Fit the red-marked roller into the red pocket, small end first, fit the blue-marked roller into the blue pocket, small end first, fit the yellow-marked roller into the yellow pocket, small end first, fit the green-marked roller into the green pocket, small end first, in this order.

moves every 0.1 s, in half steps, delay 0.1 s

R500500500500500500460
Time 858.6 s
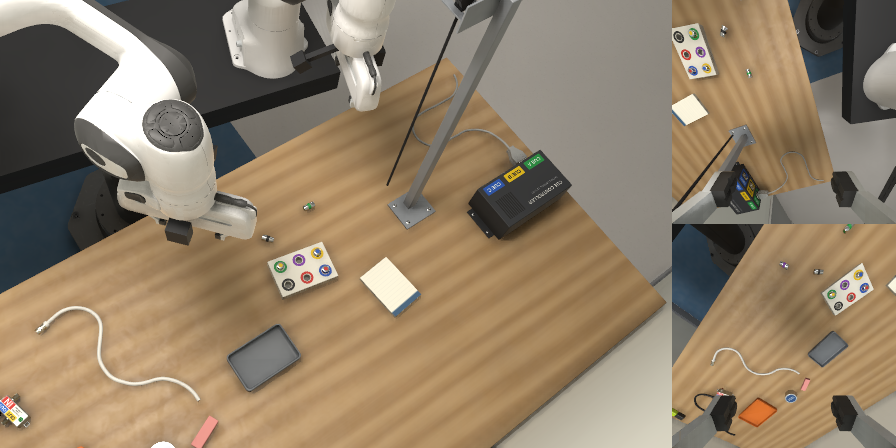C564 R477745364501600501598499479080e373660415 L538747442499600499472501596080e484661543

R508506502498496500460
R520516502496488501460
R536530506491480502460
R547538508489472502475
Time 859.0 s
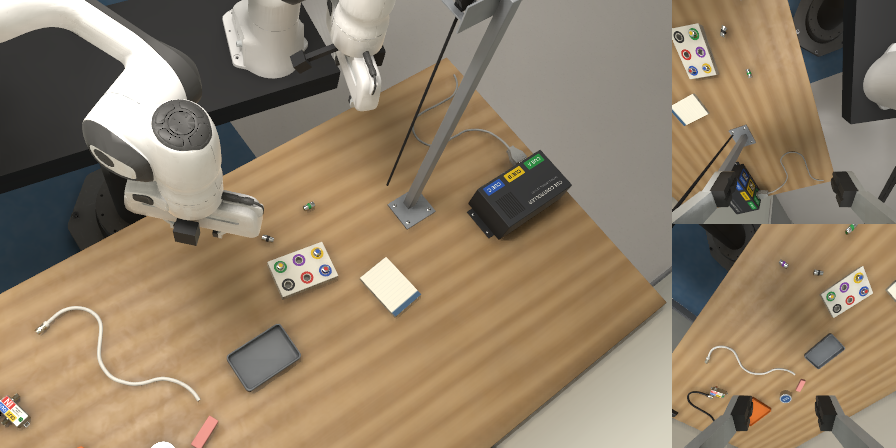C564 R481749364501600498599499488034e377662413 L538747442499600499472501596080e484661543

R553542512487468501500
R557544511486466499500
R557546511486466499500
R557546511486466497500
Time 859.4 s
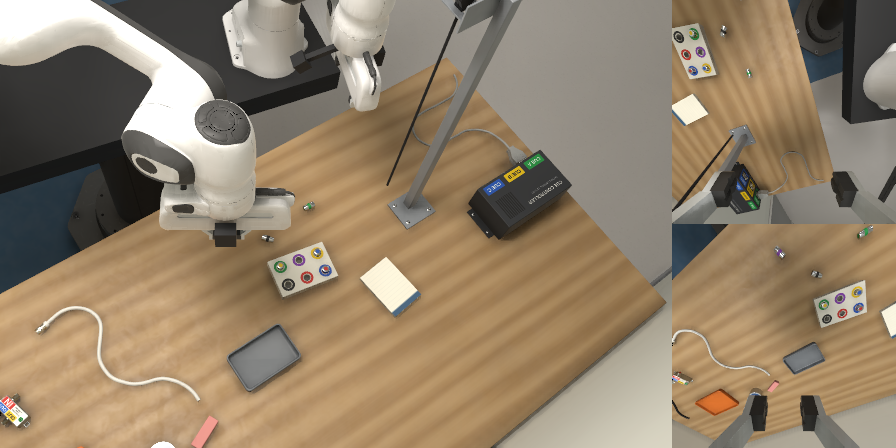C564 R492757366502599490599499510028e384666412 L538747442499600499472501596080e484661543

R559546511484466497500
R558546509485468495500
R559548509487468495500
R558546509487466493500
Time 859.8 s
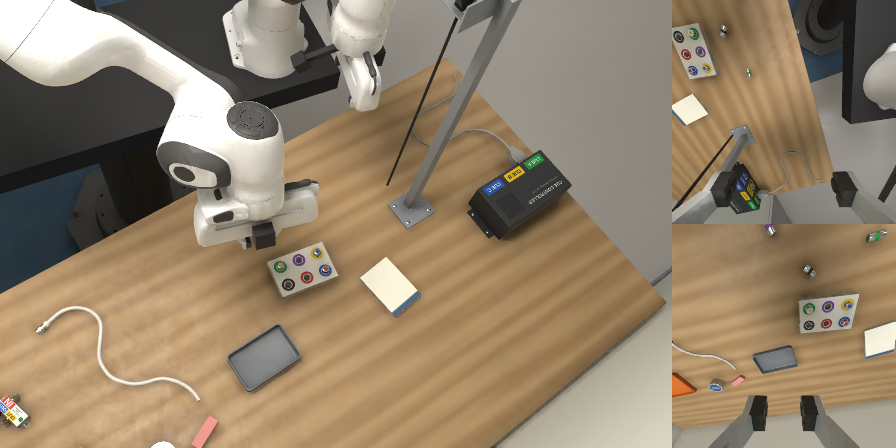C564 R506769369508598480593500538028e396676409 L538747442500600499472501596080e484661543

R559546511488466491500
R559548511488466491500
R559550511488466491500
R557552511488466491500
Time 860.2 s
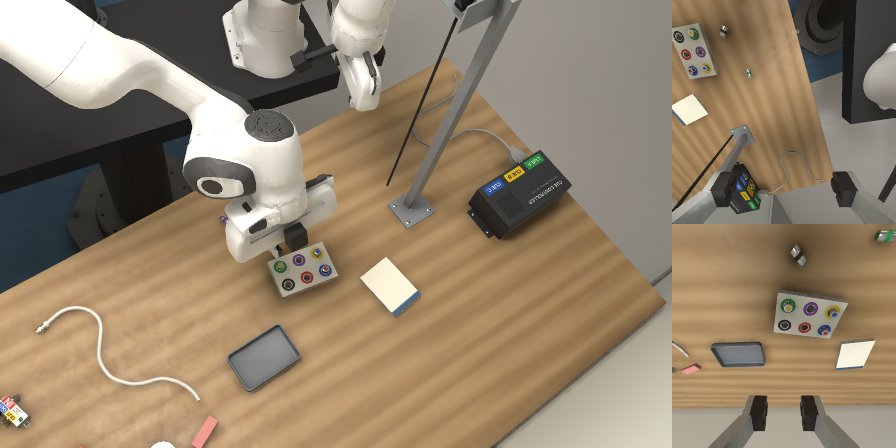C564 R519779371519595475579500561028e404685408 L538747442499600499472501596080e484661543

R559554511488466489500
R559560511488466487500
R556564508490468488500
R552568507492472488500
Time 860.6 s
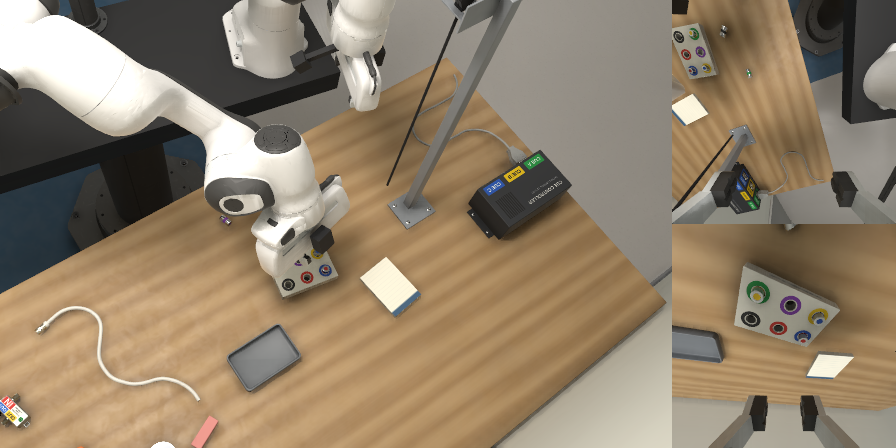C564 R532792374532591474561501579028e412699406 L538747442500600499472501596080e484661543

R539564507494478490500
R521552505497486493500
R510530500
hold
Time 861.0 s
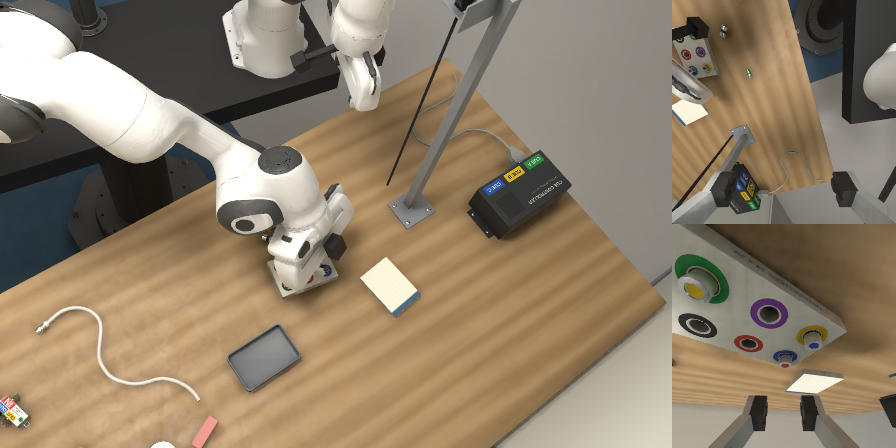C564 R538802375539589476552500586028e415709405 L538747442499600499472501596080e484661543

R502502500498500498500
hold
hold
R498506500
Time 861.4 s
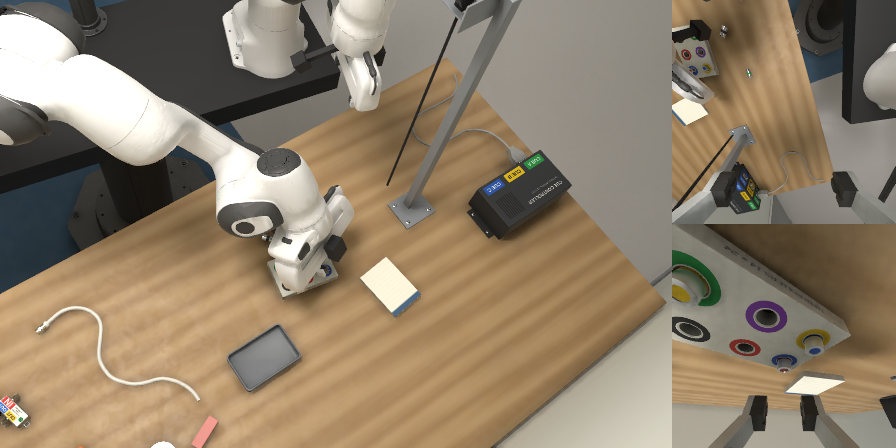C564 R538803375540588476552500586028e416711405 L538747442499600499472501596080e484661543

R500516500
R500526500
R500526500
R500522500
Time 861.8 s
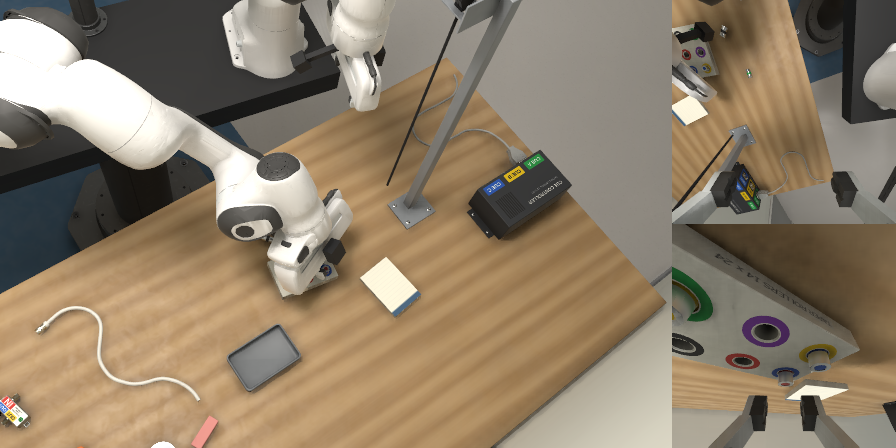C564 R538808375540588476552500586028e417714405 L538747442499600499472501596080e484661543

R502516500
R500512500
hold
hold
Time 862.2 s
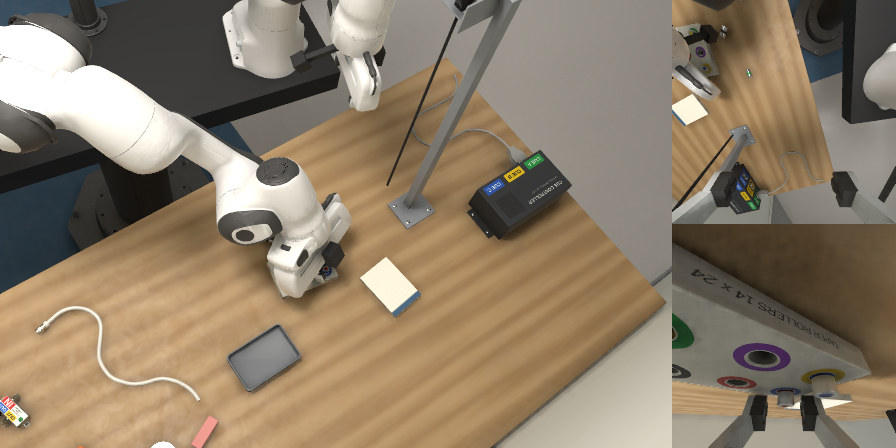C564 R538810375540588476552500586028e417716405 L538747442499600499472501596080e484661543

R500500502500500500481
hold
hold
hold
R500500498
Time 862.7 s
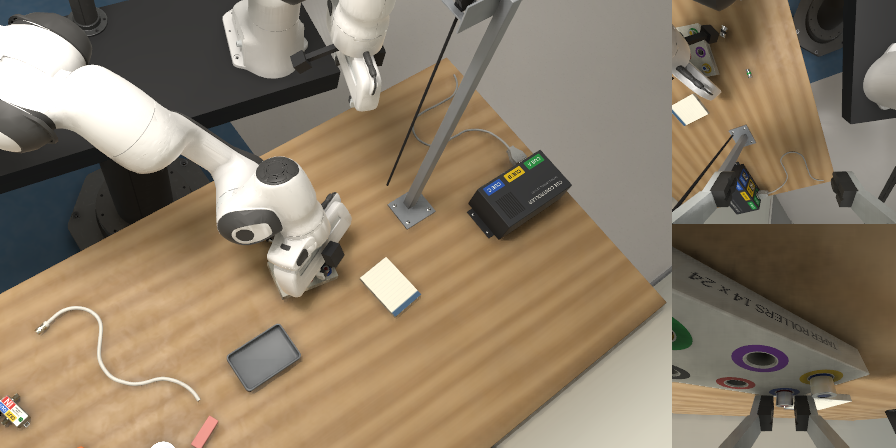C564 R538810375540588476552500586013e417715405 L538747442499600499472501596080e484661543

hold
R500500500500500500495
R500500500500500500504
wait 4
R500490500
R500480500
R498464500
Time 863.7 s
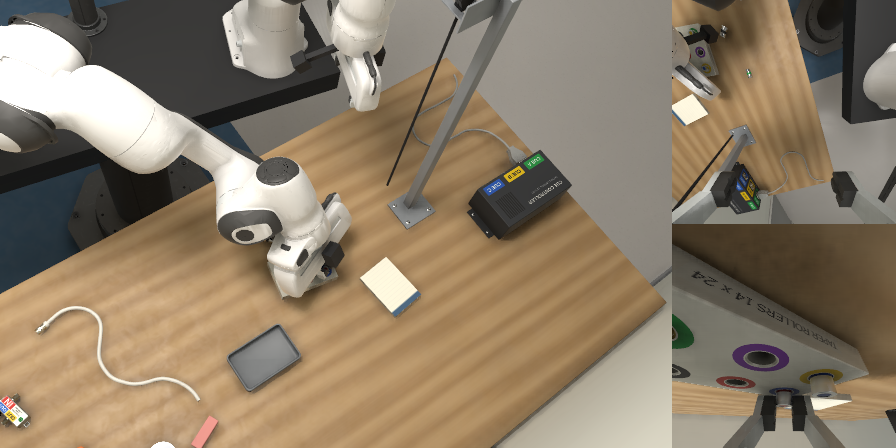C564 R538809375540588476552500586013e417714405 L538747442499600499472501596080e484661543

R493458496
R474466488500502500500
R455488480502506500500
R457512480
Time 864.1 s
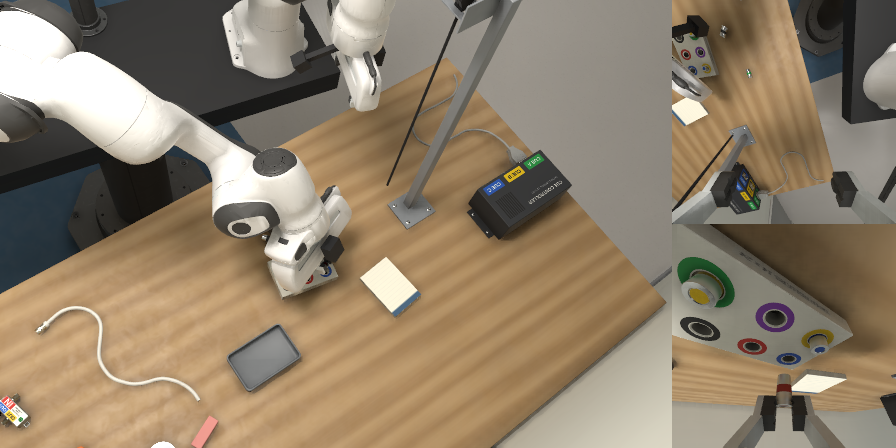C564 R534802373540588475553500585013e414705404 L538747442499600499472501596080e484661543

R472524486500502502500
R487522495
hold
hold
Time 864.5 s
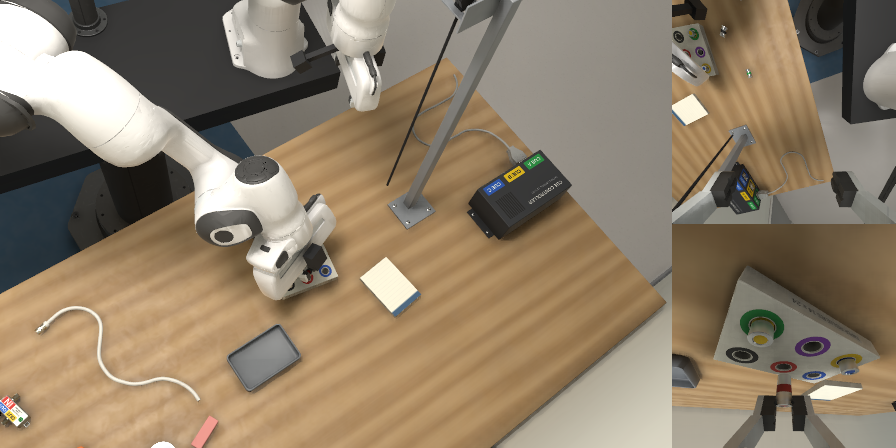C564 R529805371539588475554500584013e413705404 L538747442499600499472501596080e484661543

R500500498
hold
R500504498
R498508498
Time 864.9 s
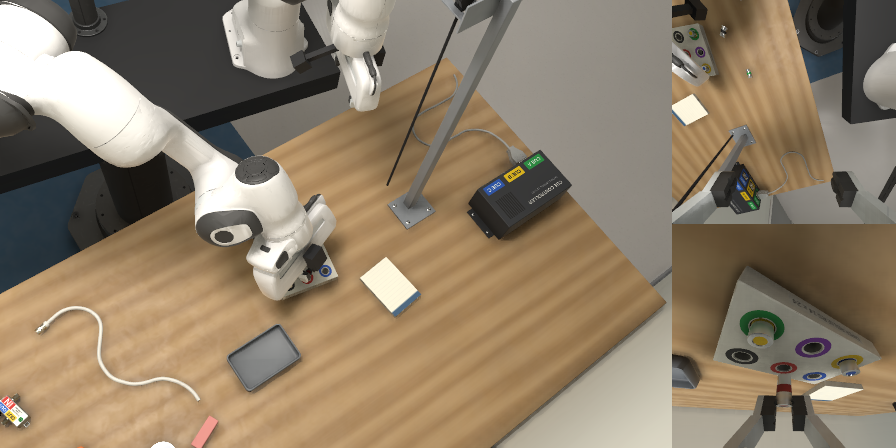C564 R529805371539588474554500584013e413705404 L538747442499600499472501596080e484661543

R498512498
R500510500
R502510500
R500512500
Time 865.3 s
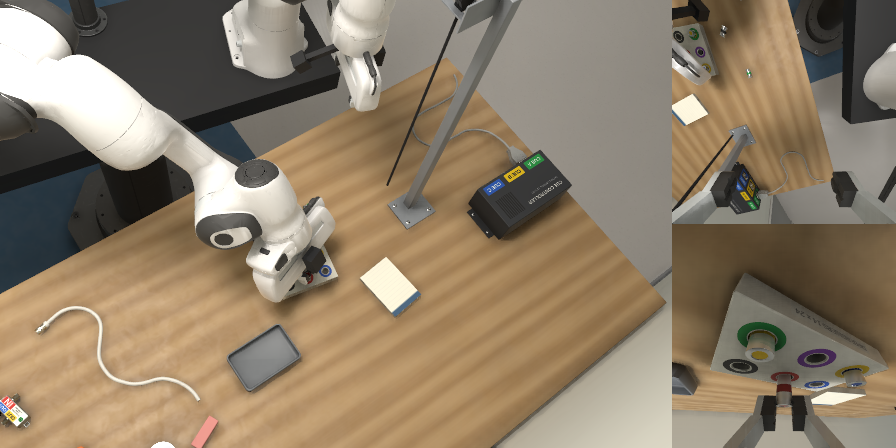C564 R529808370539588474554500584013e414707404 L538747442499600499472501596080e484661543

R500512500
R500512500
R500510500
hold
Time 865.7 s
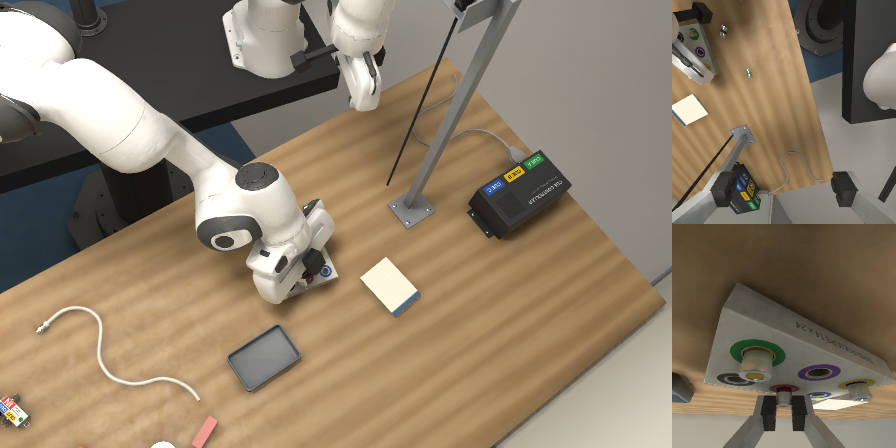C564 R529810370539588474554500584013e415708404 L538747442499600499472501596080e484661543

hold
R500500500500500500514
hold
hold
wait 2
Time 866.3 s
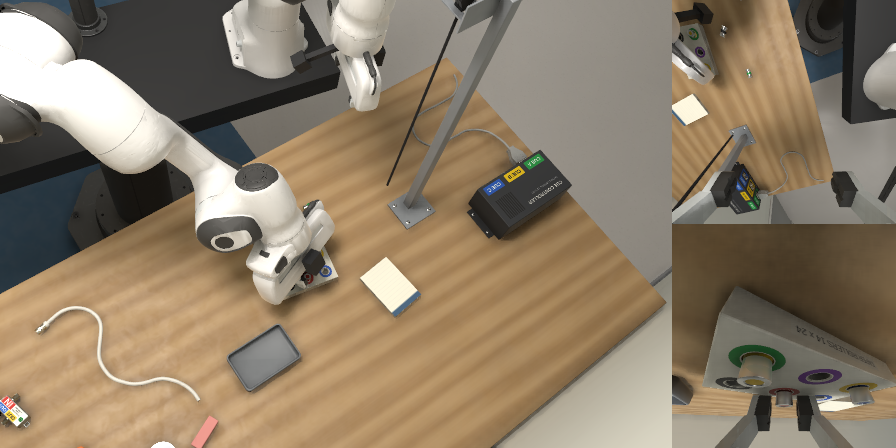C564 R529810370539588474554500584027e415708404 L538747442499600499472501596080e484661543

hold
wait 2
R502480502
R503460507500496500500
R509458523500482500500
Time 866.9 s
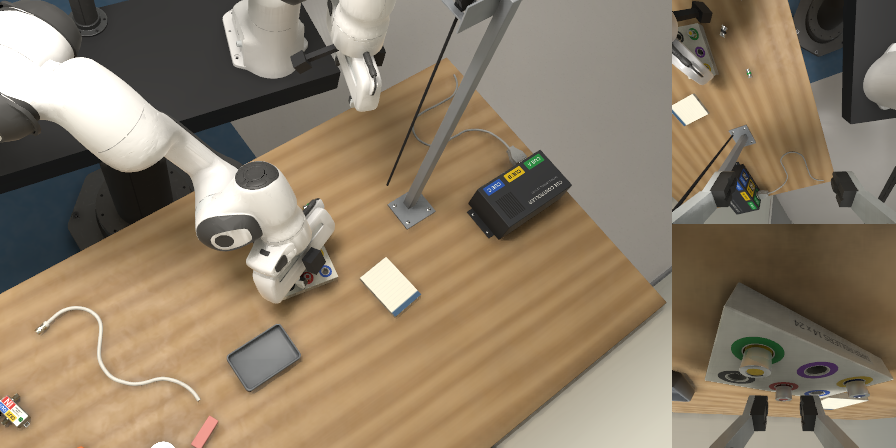C564 R529806371540588475553500585027e414705404 L538747442499600499472501596080e484661543

R514478540502472502500
R518492549502468502500
R518500547502468500500
R513514534502474500500
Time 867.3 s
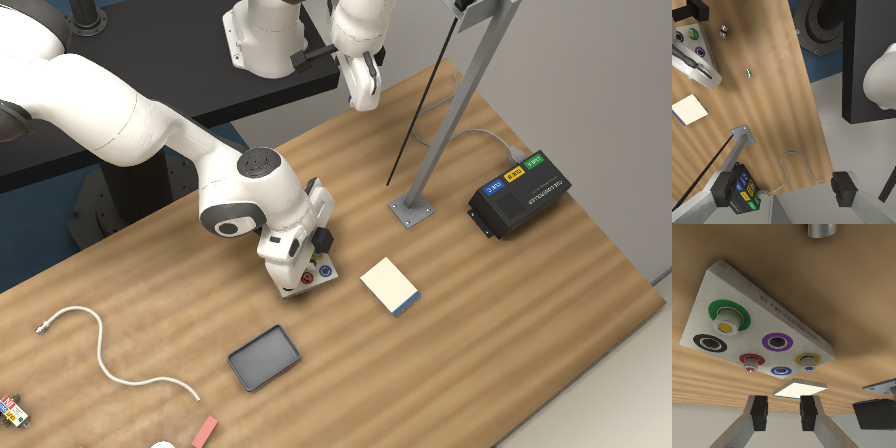C564 R533803381543589485532500595027e412705401 L538747442499600499472501596080e484661543

R508522520502482500500
R506514511
hold
hold
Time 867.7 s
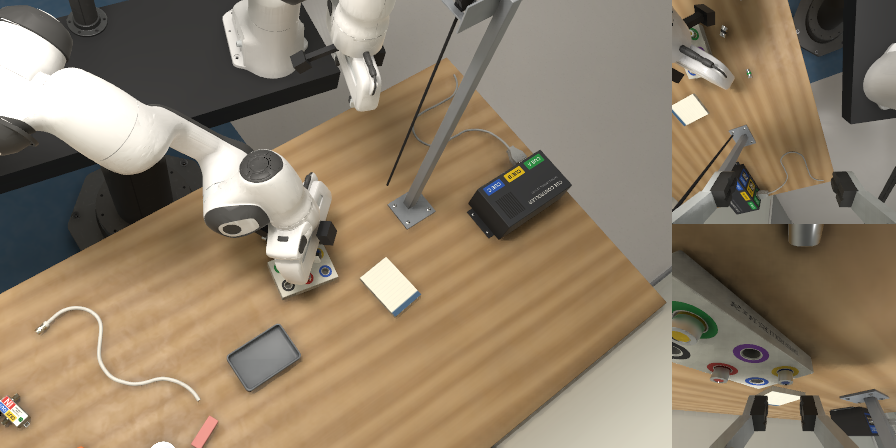C564 R534806384544589489524500597027e413708400 L538747442499600499472501596080e484661543

R500500500500500500500
R500502500
R500510500
R500520500
R500522500
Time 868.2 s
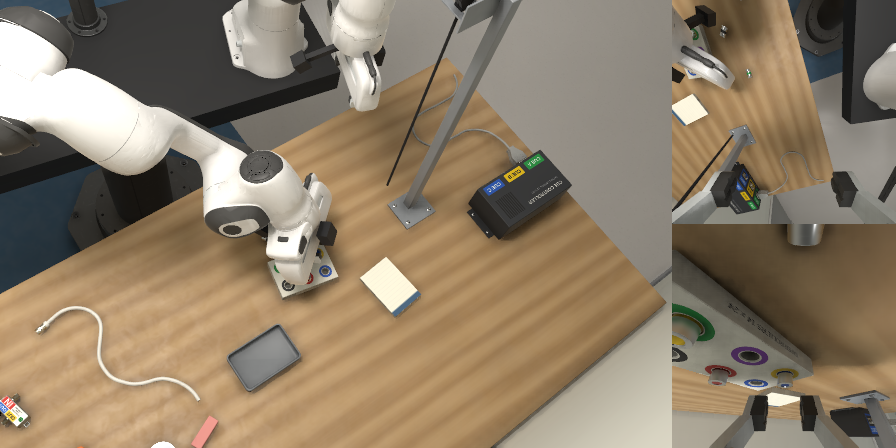C564 R534808384544589489524500597027e413709400 L538747442499600499472501596080e484661543

R500518500
hold
hold
hold
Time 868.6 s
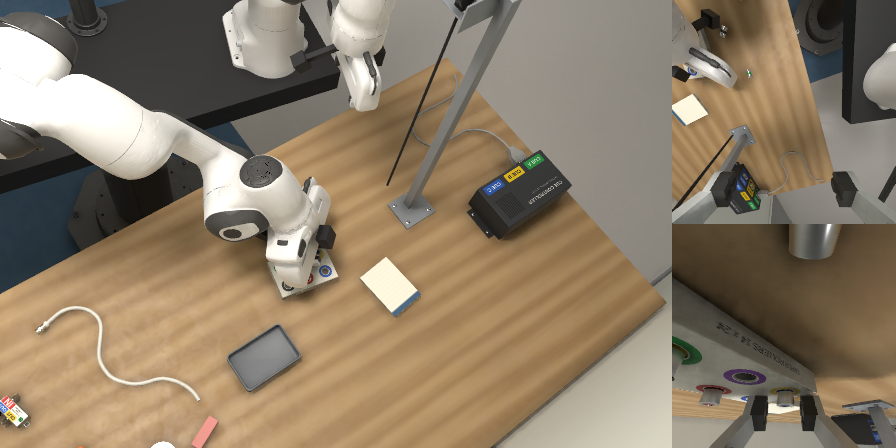C564 R534810384544589489524500597027e414711400 L538747442499600499472501596080e484661543

R500502500500500500482
hold
hold
hold
hold
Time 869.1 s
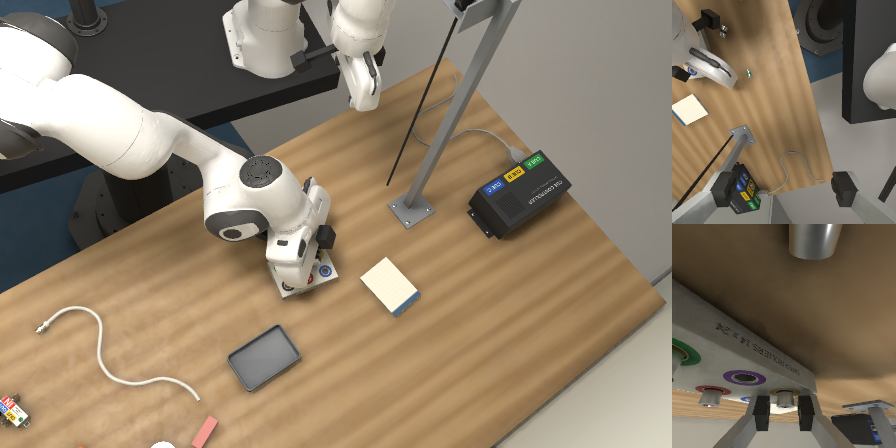C564 R534811384544589489524500597013e414711400 L538747442499600499472501596080e484661543

hold
R500500500500500500495
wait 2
R500490500
R500480500
R500464498
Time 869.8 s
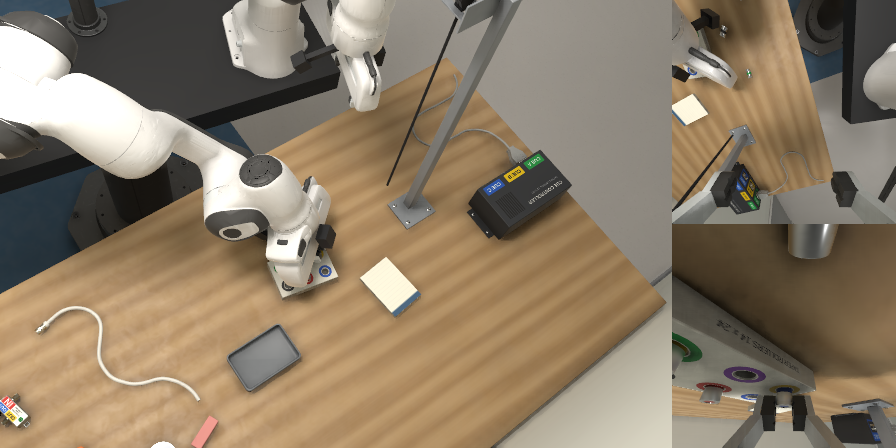C564 R534809384544589489524500597013e414710400 L538747442499600499472501596080e484661543

R504456493
R512466472500504500500
R520488455500506502500
R518514457
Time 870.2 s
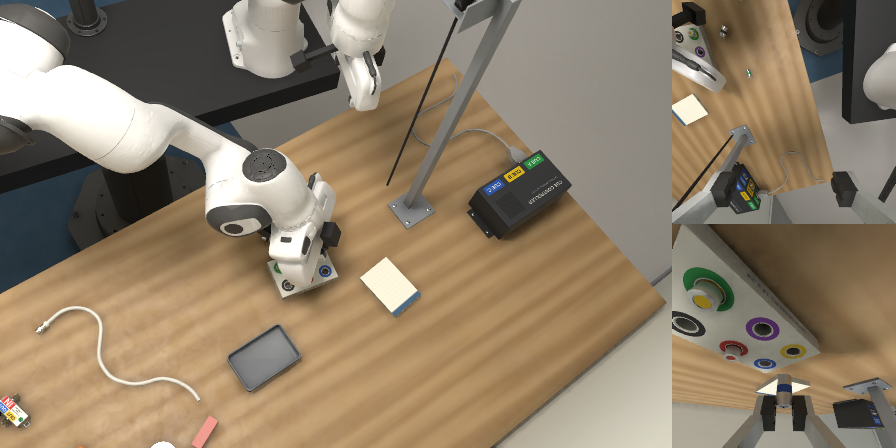C564 R537802378543589488526500596013e413709398 L538747442499600499472501596080e484661543

R512522474500502498500
R506518491
hold
hold
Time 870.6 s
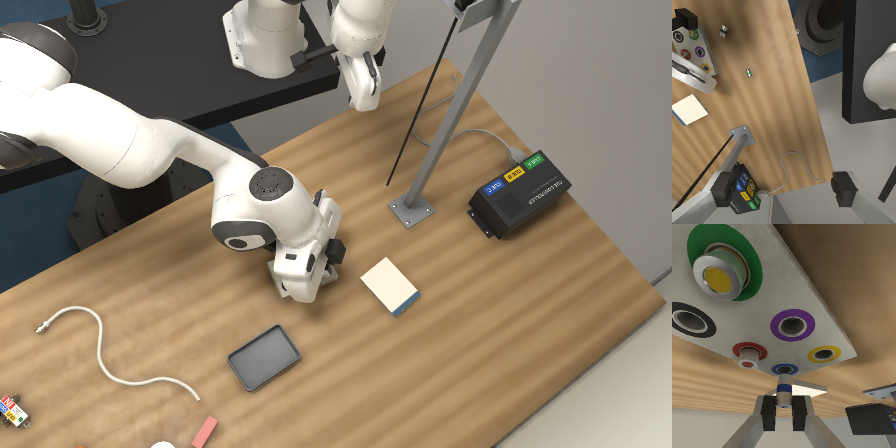C564 R538805375544589488527500596013e414714397 L538747442499600499472501596080e484661543

hold
R500502500
R500504500
R500508500
R500510500
